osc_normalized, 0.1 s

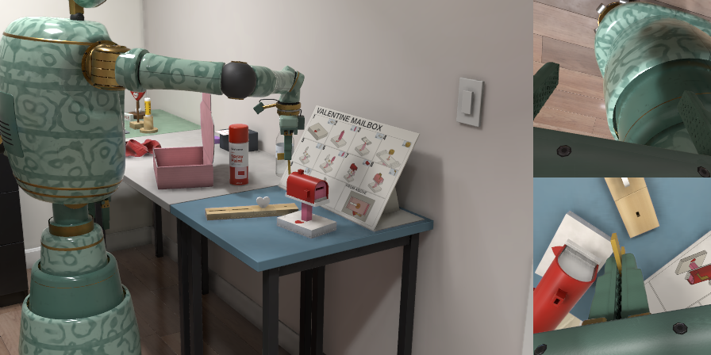R 535 -317 964, 1 1 -100, 54 84 2, 2. L 140 158 702, 0 0 -100, 0 -100 0, 110. Base. Camera -628 -1951 1484, 53 80 -28, 83 -55 0

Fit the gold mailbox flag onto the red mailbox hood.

[-0.024, -0.090, 0.072, 0.007, 0.002, -0.129, 1.00, 0.000, 0.000, 0.000, 0.000, 0.000, 0.000, -1.00, 0.000, 0.000, 0.000]
